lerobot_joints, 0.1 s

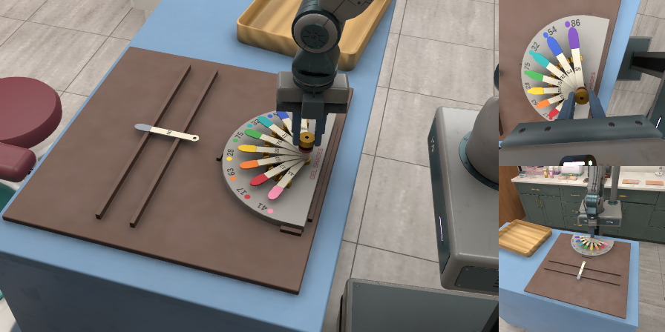R joints -19 15 -18 135 10 31 76, 400 15 966, -1 1 -100, -99 -11 0, 25. Torso joints 563. Camera 401 770 1657, 9 -69 -71, -99 -14 2
{"j1.pos": -18.7, "j2.pos": 15.3, "j3.pos": -18.1, "j4.pos": 135.0, "j5.pos": 10.0, "j6.pos": 31.1, "j7.pos": 76.5, "grip.pos": 23, "t1.pos": 563.3}

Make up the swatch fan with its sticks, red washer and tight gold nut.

{"j1.pos": -25.2, "j2.pos": 15.8, "j3.pos": -25.1, "j4.pos": 135.2, "j5.pos": 12.6, "j6.pos": 31.2, "j7.pos": 102.5, "grip.pos": 0, "t1.pos": 563.2}
